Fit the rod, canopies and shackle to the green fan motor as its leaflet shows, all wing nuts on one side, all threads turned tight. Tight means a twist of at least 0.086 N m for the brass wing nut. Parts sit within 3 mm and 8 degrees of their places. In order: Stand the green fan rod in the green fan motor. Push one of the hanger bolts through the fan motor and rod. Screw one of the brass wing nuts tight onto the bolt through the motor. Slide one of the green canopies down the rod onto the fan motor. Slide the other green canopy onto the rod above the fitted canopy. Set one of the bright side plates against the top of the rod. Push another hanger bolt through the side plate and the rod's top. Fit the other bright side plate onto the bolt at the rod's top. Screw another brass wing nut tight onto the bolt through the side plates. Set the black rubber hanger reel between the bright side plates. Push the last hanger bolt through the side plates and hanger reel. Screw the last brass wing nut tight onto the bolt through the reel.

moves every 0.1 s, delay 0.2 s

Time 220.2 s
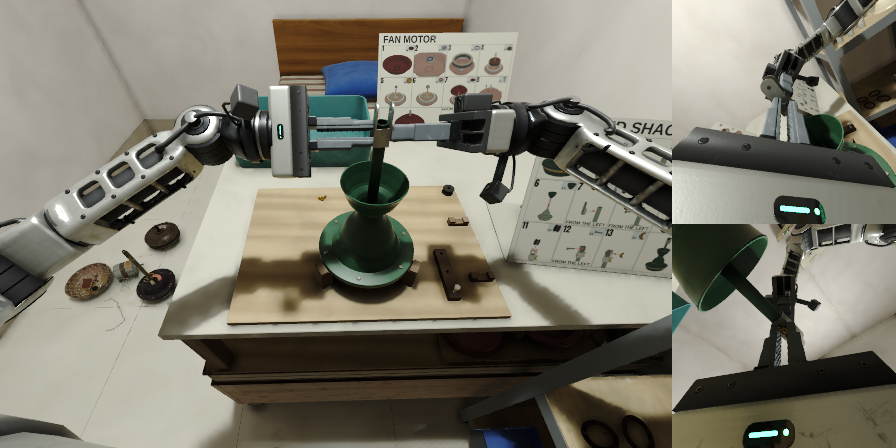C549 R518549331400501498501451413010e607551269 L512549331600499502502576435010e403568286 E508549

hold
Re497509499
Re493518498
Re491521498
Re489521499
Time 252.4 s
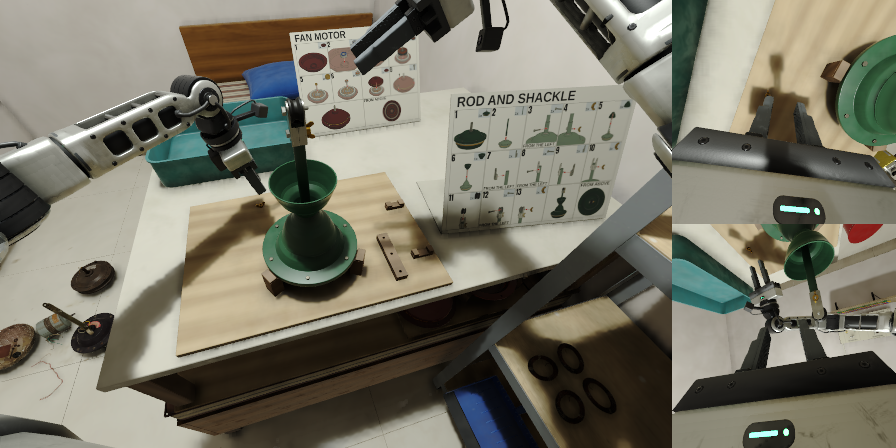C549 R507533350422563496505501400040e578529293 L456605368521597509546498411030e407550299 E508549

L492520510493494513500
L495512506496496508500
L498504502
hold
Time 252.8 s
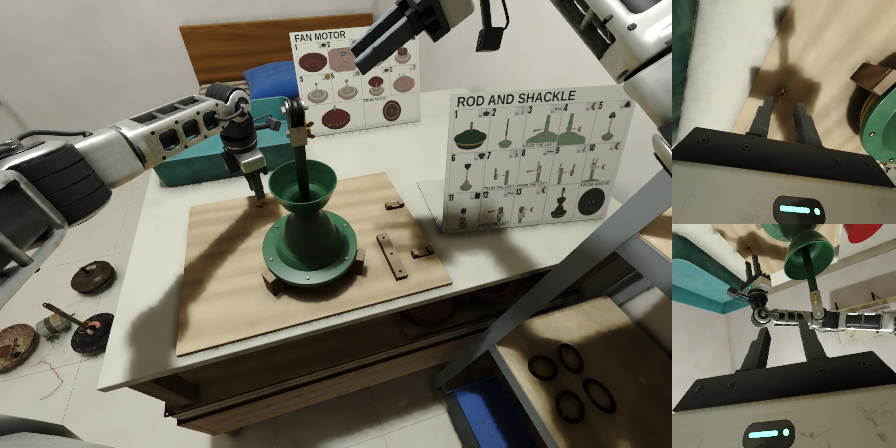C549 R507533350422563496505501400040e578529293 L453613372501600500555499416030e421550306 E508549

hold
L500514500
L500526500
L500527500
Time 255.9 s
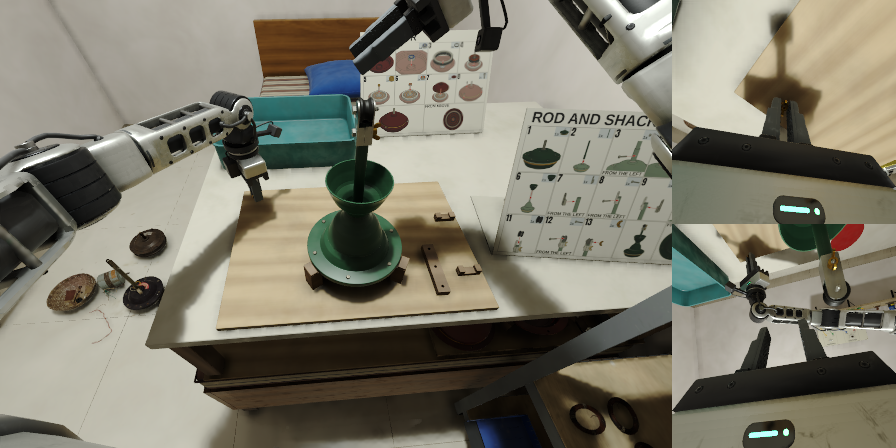C549 R506533350422563496506501400040e578529293 L452617372500600500555500417010e423551306 E508549

hold
hold
L507500482500492500500
L515499465500484500500
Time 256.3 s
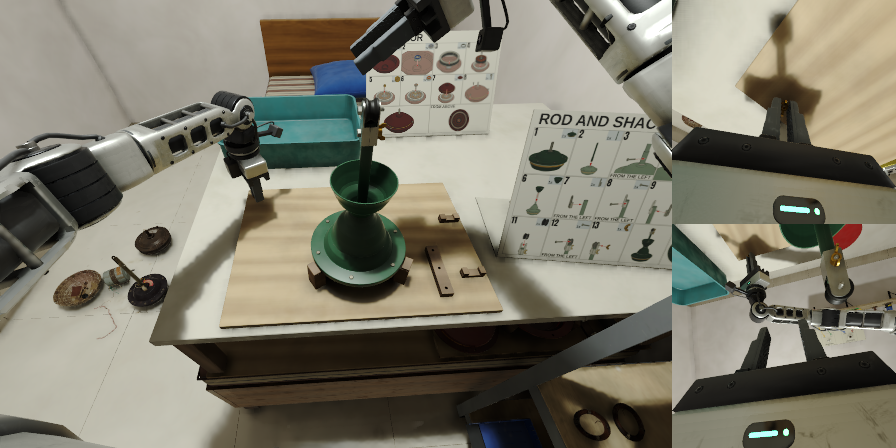C549 R507533350422563496505501400040e578529293 L452617372500600500555500417010e423551307 E508549

L517499457500481500500
L517499457500481500500
L518500457499481500500
L518499457499481500500
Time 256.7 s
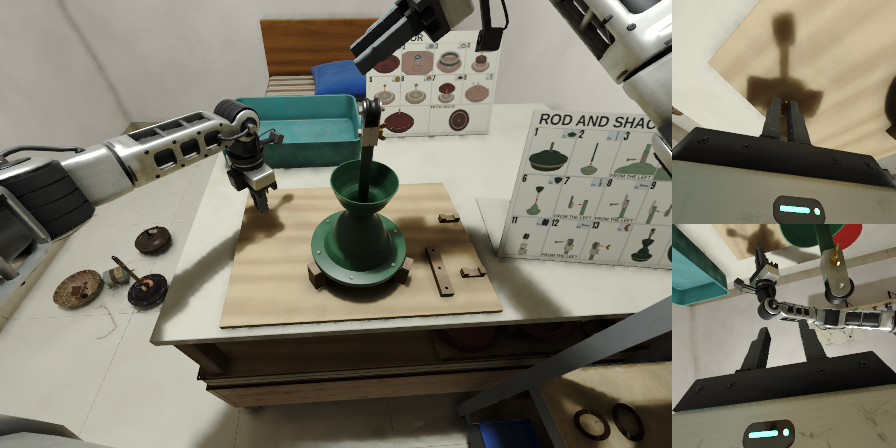C549 R507533350422563496505501400040e578529293 L458616358500600501572501430010e412554301 E508549

L517499457499481500500
L517499458500480499500
L517500458500480500500
L518500458499481500500
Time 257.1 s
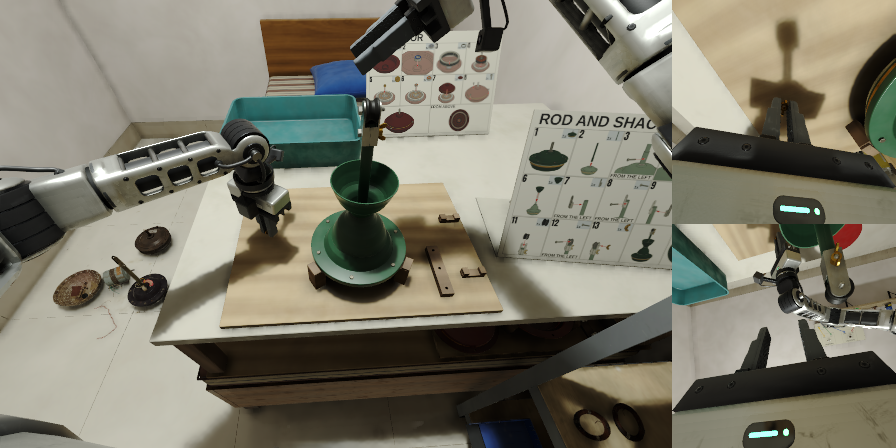C549 R507533350422563496505501400040e578529293 L465616342500600501587501450010e408556297 E508549

L518499458499481500500
L518499458500481500500
L517501457500481500500
L517503459499481500500
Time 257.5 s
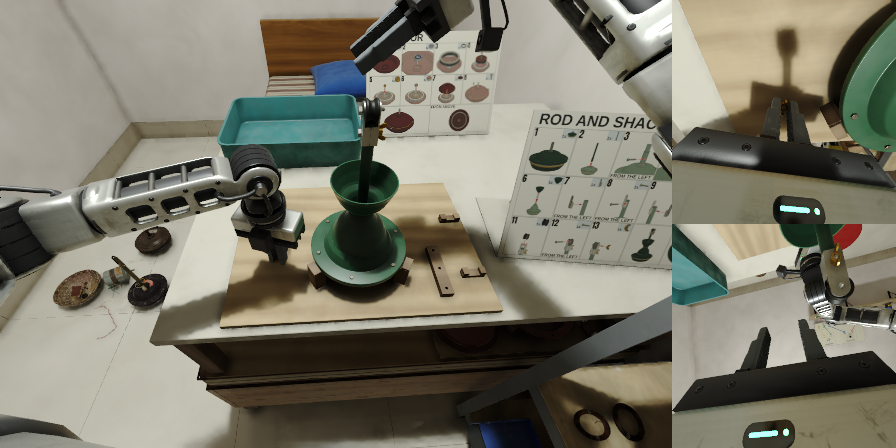C549 R507533350422563496505501400040e578529293 L472615324500600500597500477010e406560294 E508549

L513511470499486500500
L508519482500491500500
L503520491
L501515497
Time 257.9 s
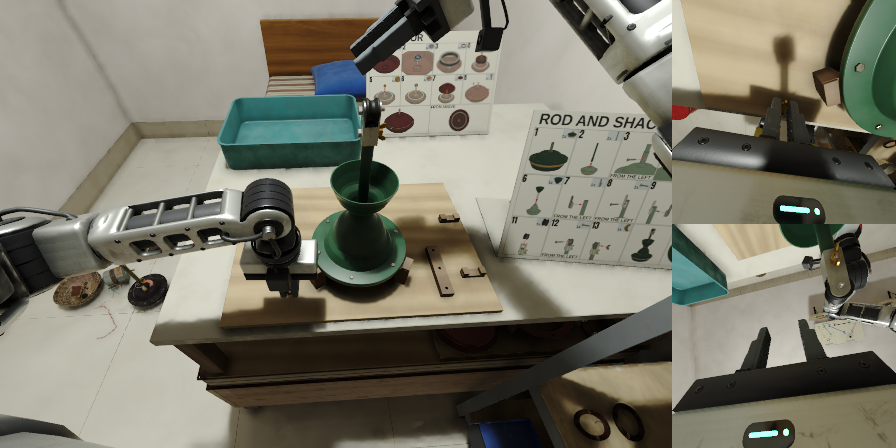C549 R507533350422563496505501400040e578529293 L479619306499600500600501503010e409567292 E508549

L500508500
hold
hold
hold
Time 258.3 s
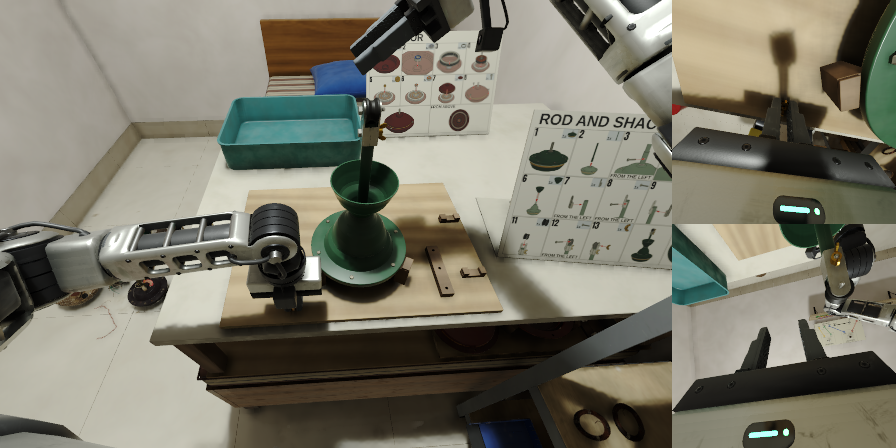C549 R507533350422563496505501400040e578529293 L480624305500600500600500505010e409569290 E508549

R500500500500500500490 L500500500500500500520
hold
hold
hold
R497501496502497498500 L499490501
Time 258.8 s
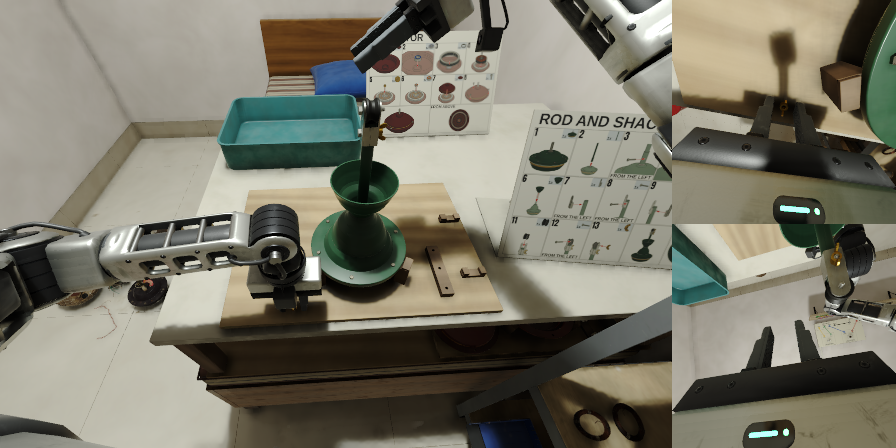C549 R507533350422563496505501400030e578529293 L480624305500600500600500505030e409569290 E508549

R492501490504490495500 L496471503502501499500
R488502484506486492500 L489464507506502499500
R487502483507485492500 L479473511510505499500
R487502483507484492500 L472482515513507499500
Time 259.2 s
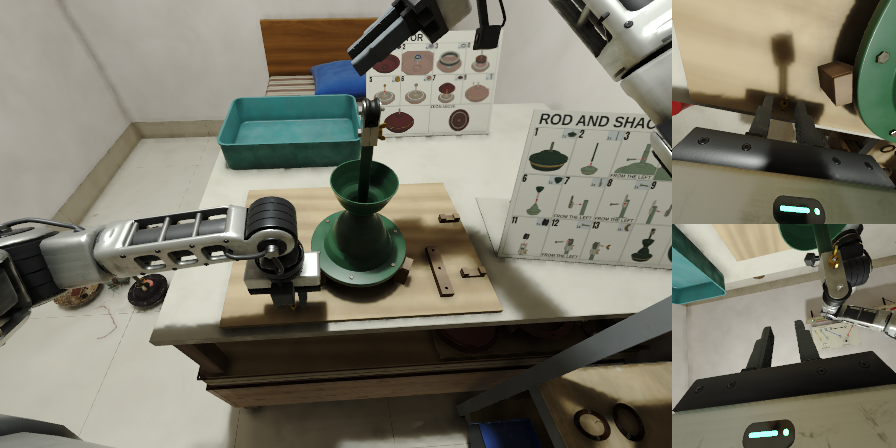C549 R505533348425565493512503401030e576528293 L479618305500600502600500505030e408567291 E508549

R487502484507484491500 L469486517515507498500
R487502484507484491500 L469487518515507498500
R488502484507485492500 L470487517515507499500
R489504484507485492500 L471486517515507499500
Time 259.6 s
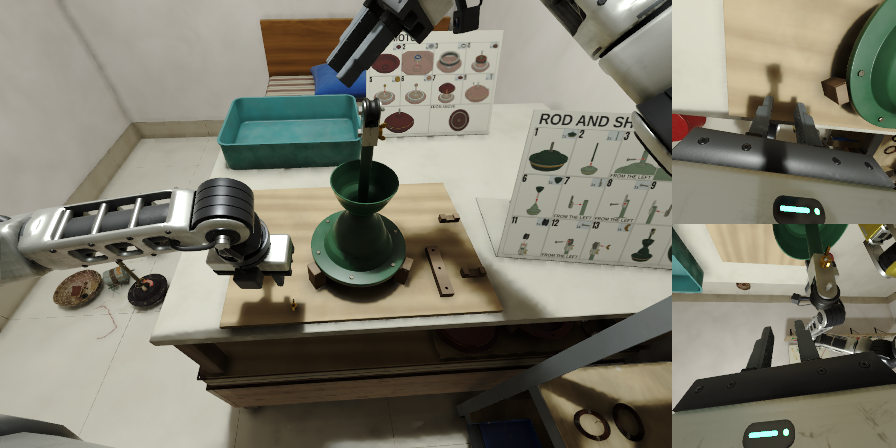C549 R499534340438577483538511408030e569522295 L467608312504597522600497494030e392556284 E508549

R488505484507484492500 L471486517515507498500
R488507484506484492500 L470487518515508498500
R489509485507485492500 L470487520515508498500
R490513485507485492500 L470486518515507498500
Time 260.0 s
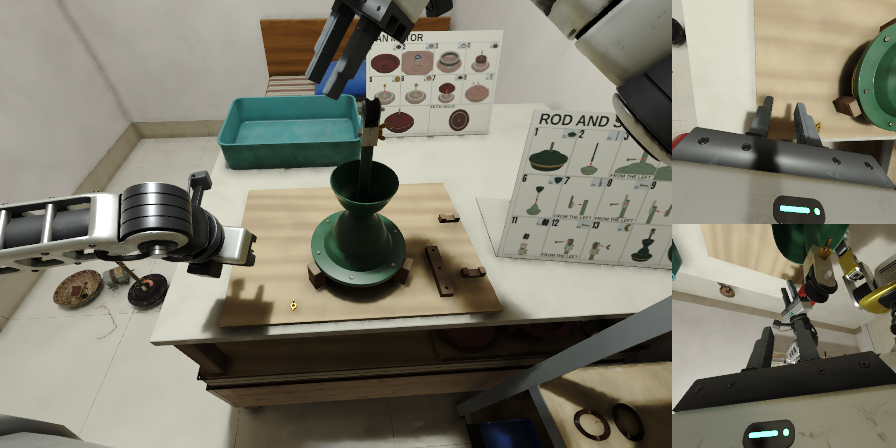C549 R494536334450584479557514419030e564520296 L456603319509591540599497485030e382549274 E508549

R490516484507484492500 L471485514515506498500
R489521484507484493500 L478487509512505499500
R490526484507484493500 L490493504506503499500
R491533484507485493500 L498499501
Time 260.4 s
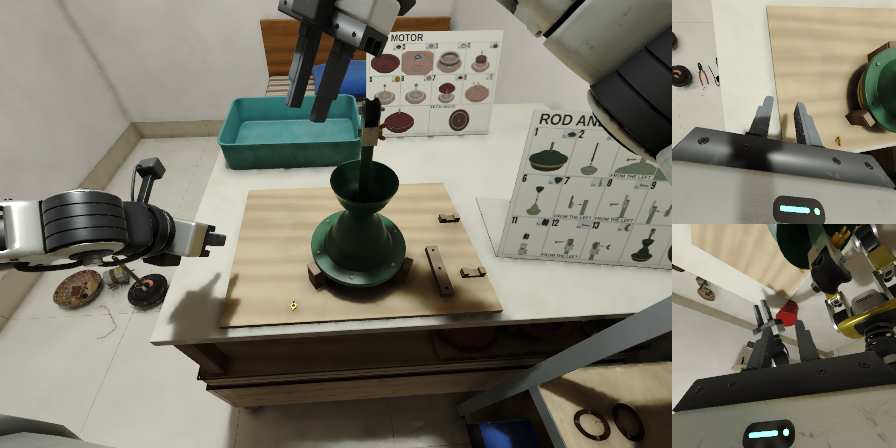C549 R490541327466592479576513436030e559519296 L443597326517580558596499474030e373535259 E508549

R491538484508485494500 L500501500500500500500
R492543483507484494500
R493548484507485495500
R494551485506487495500
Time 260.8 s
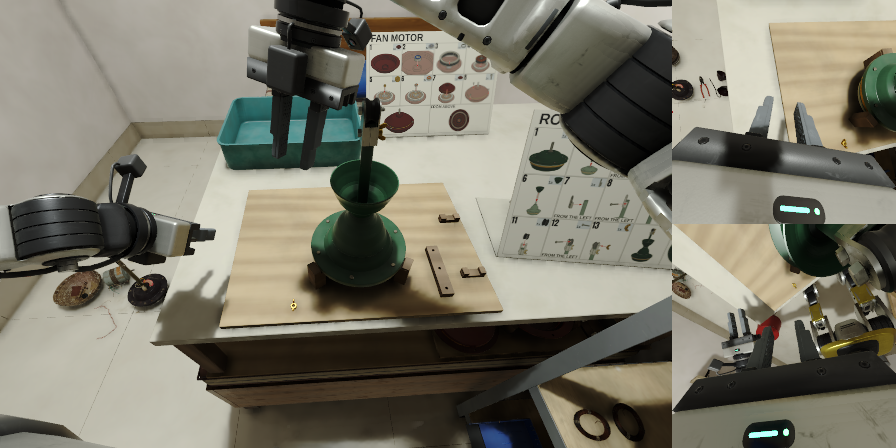C549 R485557319482597484591510460030e556525297 L440595327519576562596500471030e372532255 E508549

R495551486505488496500
R495551487505488497500
R496552488505489497500
R497552488505489497500e494525497
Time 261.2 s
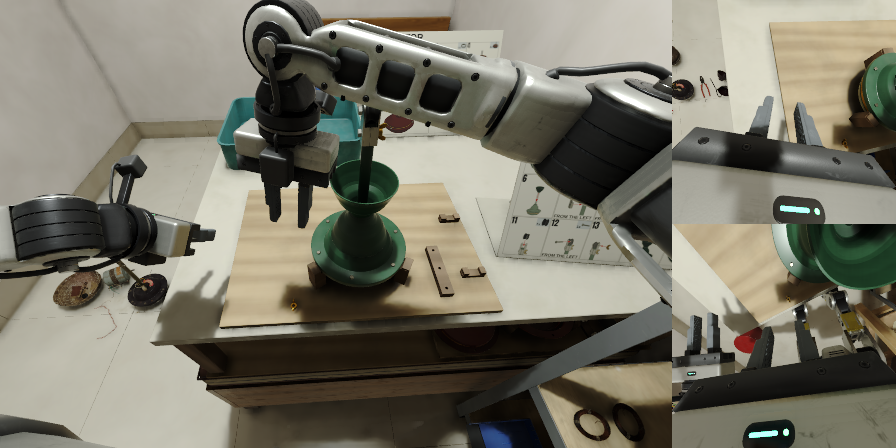C549 R483576314491599489597507478030e555532297 L440595327519576562596500471030e372532256 E508549

R496551488505489497500e493525496
R496550488505489497500
R496548488505490497500
R497536491504493498500
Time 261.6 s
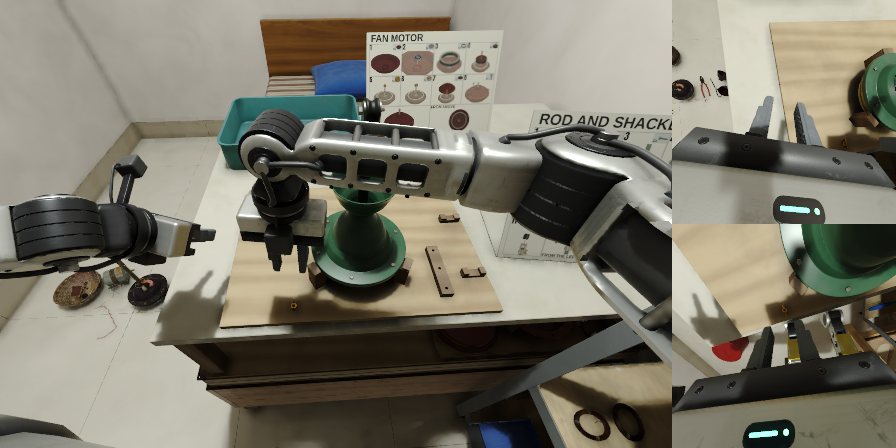C549 R481599308497600495600503495030e553543295 L440595327519576562596500471030e372532256 E508549

R498517496
R500503500
R501499501500500500500
hold
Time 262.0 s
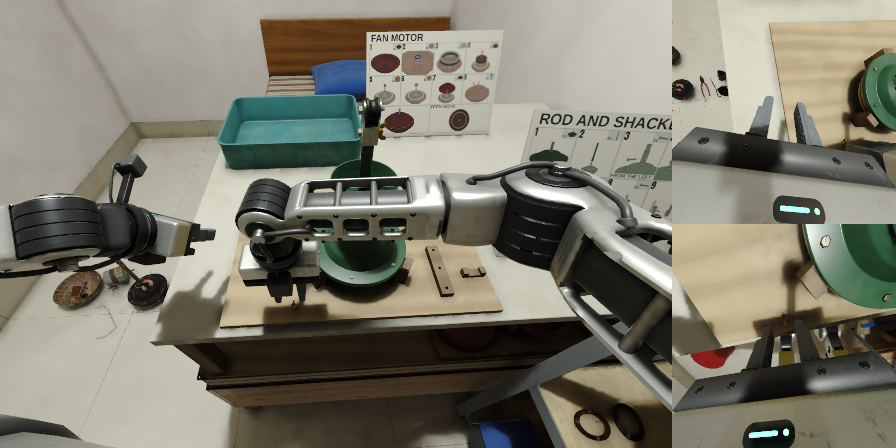C549 R480614305500600500600500505030e550549294 L440595327519576562596500471030e372532256 E508549

R500500500
R500507500
R499520500
R499526500
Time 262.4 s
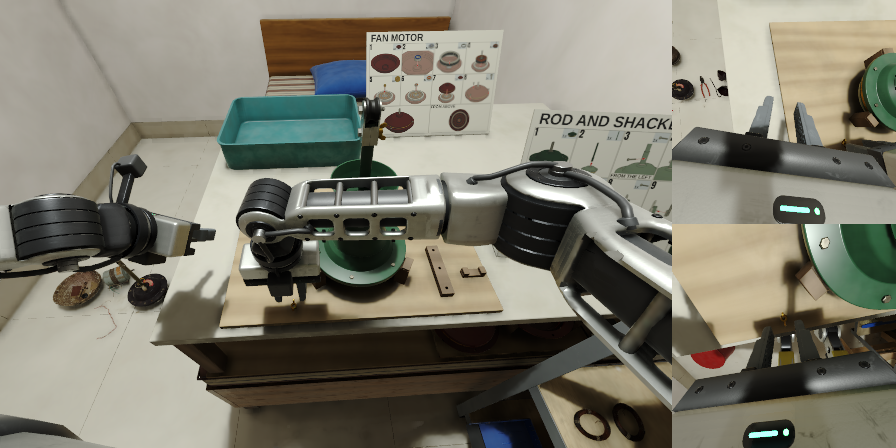C549 R480614305500600500600500506030e550549294 L440595327519576562596500471030e372532256 E508549

R500522500
R500514500
R500506500
hold
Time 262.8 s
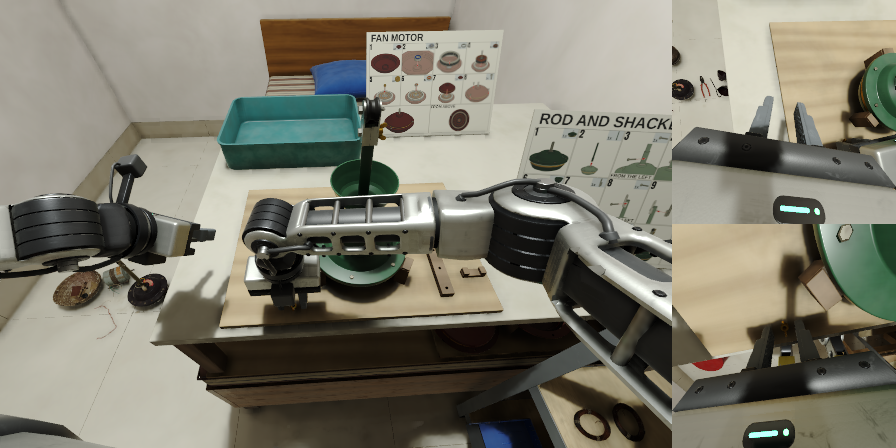C549 R480622305500600500600500506030e549553292 L440595327519576562596500471030e372532256 E508549

hold
R500500500500501500470 L500500500500500500491
hold
hold
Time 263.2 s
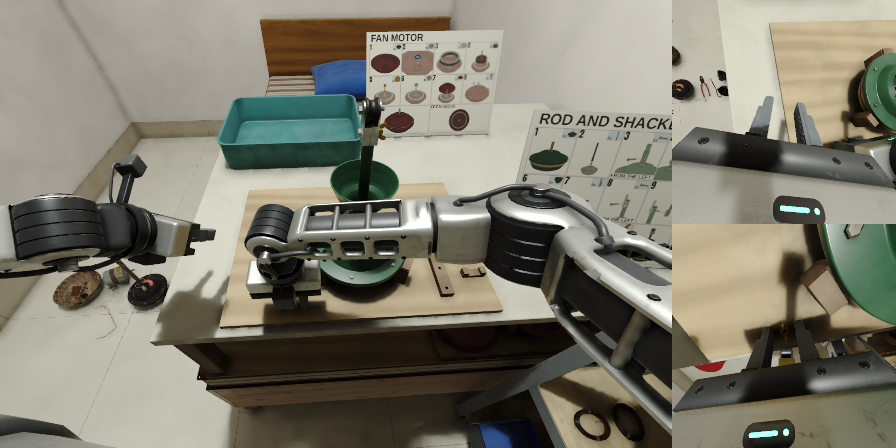C549 R480624305500600500600500505030e549554292 L440595327519576562596500471030e372532256 E508549

hold
R500498500
R500485500500499501500
R499471502501498501500
R497459509503495503500
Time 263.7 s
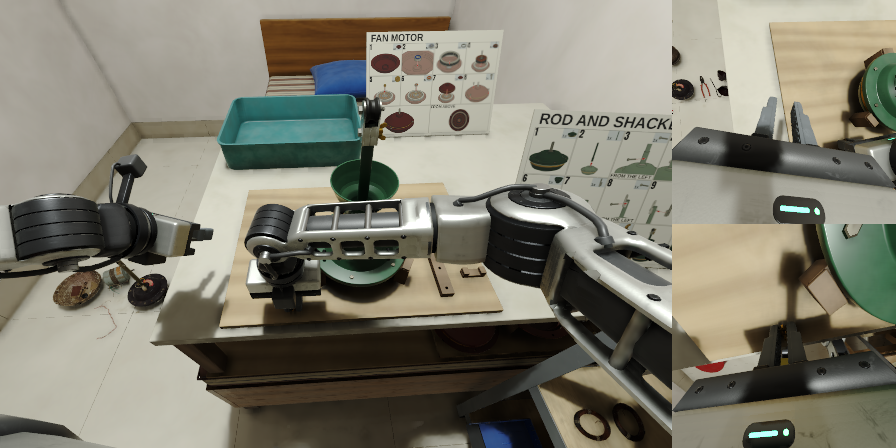C549 R480624305500600500600500505010e549554292 L440595327519576562596500471021e372532256 E508549

R495453515505491505500
R494449518505488507500
R493449518506487507500 L502498500500501499500
R493449518507487507500 L512490502500505494500
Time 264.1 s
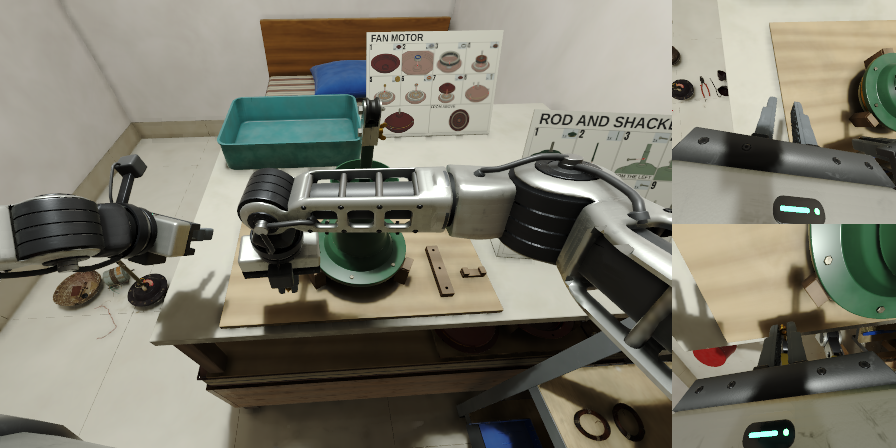C549 R478608308495600504599504512010e552546295 L440595327519576562596500471021e372532256 E508549

R493449517507487507500 L523481504500509489500
R494449516507486507500 L529477504501510486500
R495448514507486507500 L530475502501511485500
R496448511507485507500 L530475502501511486500
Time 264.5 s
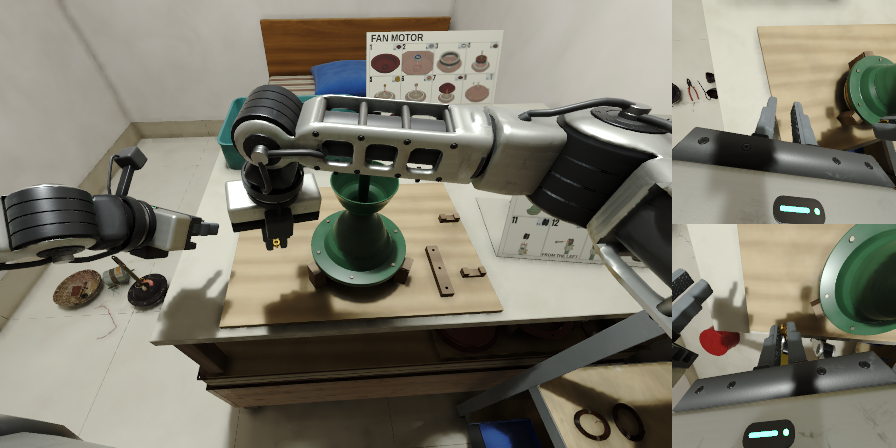C549 R476586316483598512594512532010e556535296 L445591328529575560593492465021e372531255 E508549

R497450508508485507500 L529475502500511486500
R498452506508485507500 L529475502500511485500
R498454504508484507500 L529475502501511485500
R499456502508484507500 L529475502501511485500
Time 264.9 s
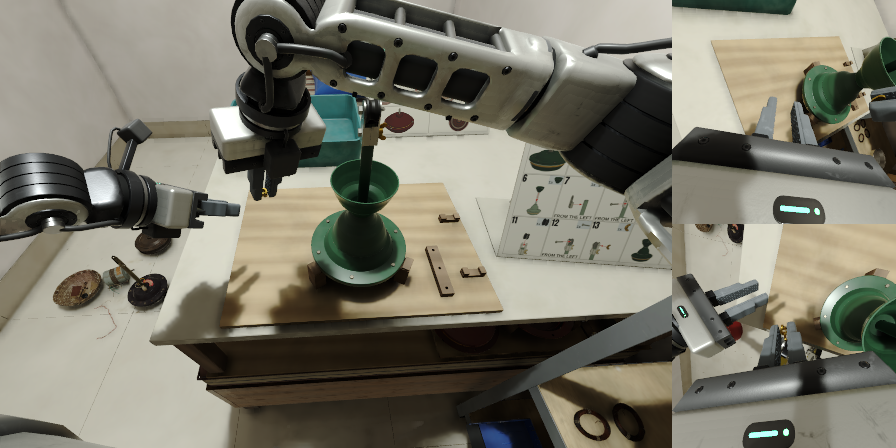C549 R474563321470594517583516554010e559526296 L458581329553565554583474450021e372531256 E508549

R501457500508485507500 L529475502500511486500
R502459499508485506500 L528475502500511486500
R503462499509484506500 L528475501501511485500
R504464499509485506500 L528475500501511485500e508511517
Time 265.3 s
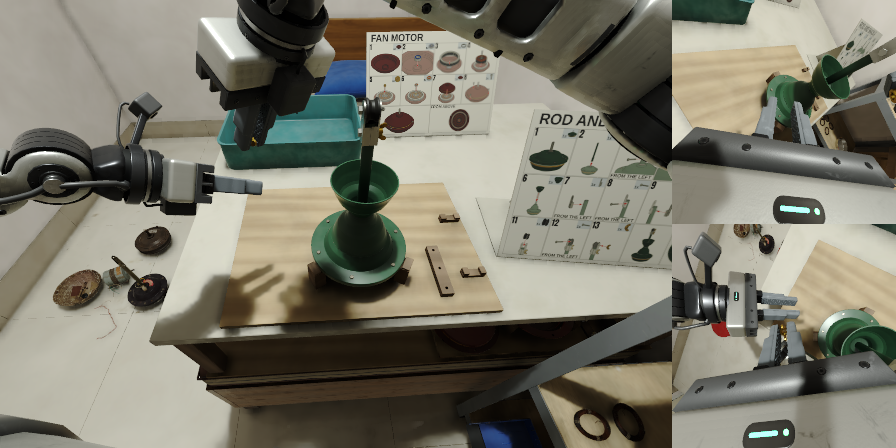C549 R474541322455587520564516575010e565519295 L472568330576549542564456437021e374536262 E508549

R505466497508485507500 L528474501501511486500
R506468497508485506500 L527474501501511486500
R507471497509485506500 L527475501500511485500
R508473497509485507500 L526474501500511485500
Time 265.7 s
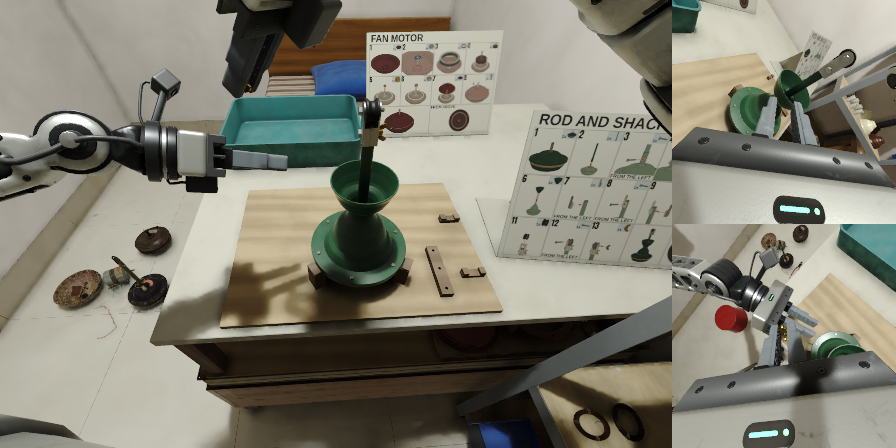C549 R475528321444581520546511588010e568517295 L482559331589533531545447428021e377540268 E508549

R510475497509485507500 L526474501501511486500
R512477498509485507500 L526474501501511486500
R512480499509485508500 L523476500500510487500
R513483501509486508500 L514485500500506491500
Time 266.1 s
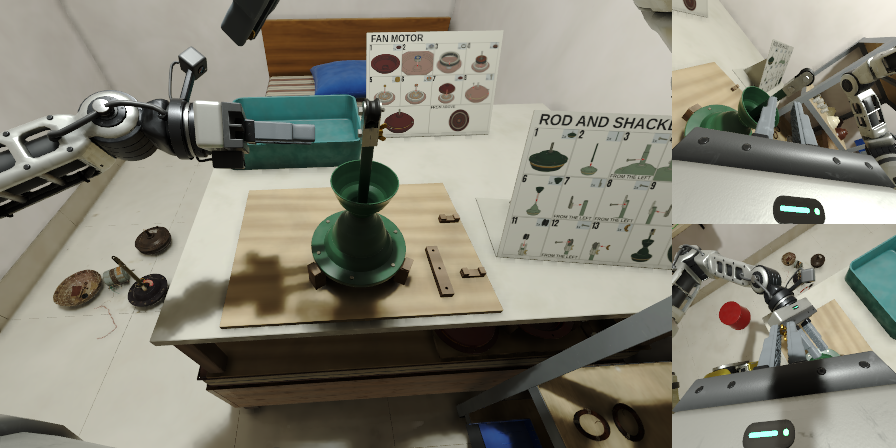C549 R479516320433572516525502597010e573517294 L494548331598513516520440423021e384550277 E508549

R515485502509486508500 L505495500
R516488502509487509500
R517492503510487510500
R519497505510487510500
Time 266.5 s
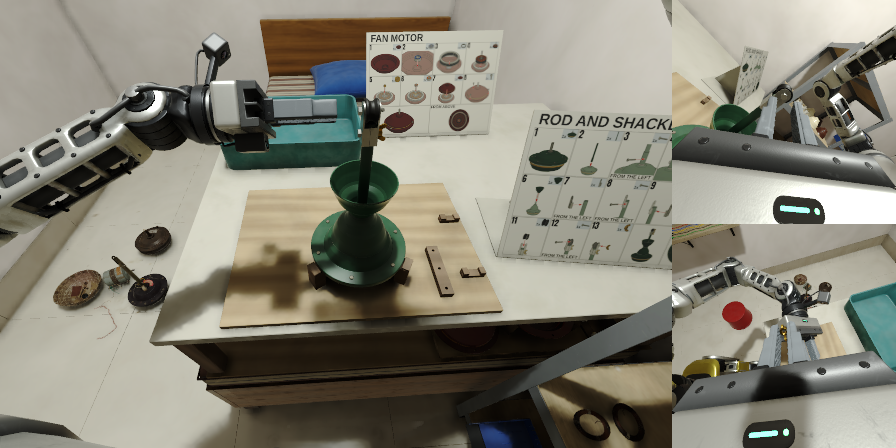C549 R485508320422562510504490599010e577522293 L500541331600500506505438421021e391557282 E508549

R521501506509488511500
R523506508509489512500
R524511510510490513500
R526518511509491513500
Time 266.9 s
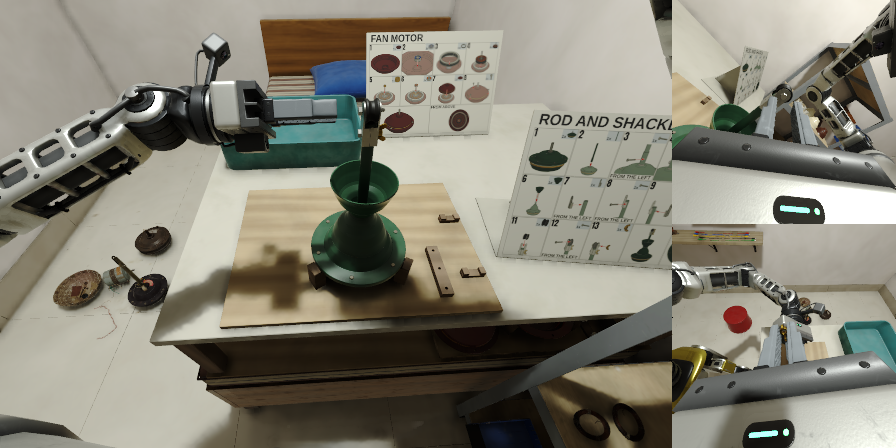C549 R494507322411546501487473595010e584534290 L500541331600500506505439421021e391557282 E508549

R527524512509492514500
R528531512508494514500
R528537511507496514500
R527541509507498514500e503545477
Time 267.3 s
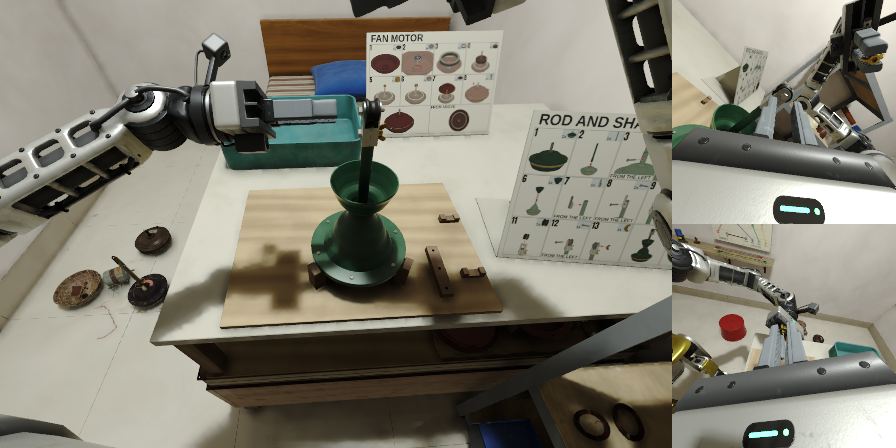C549 R504513326405530495482459589010e587547286 L500541331600500506505439421021e391557282 E508549

R525543508506499513500
R521541508505500512500
R515536507504500510500
R501523503503500507500
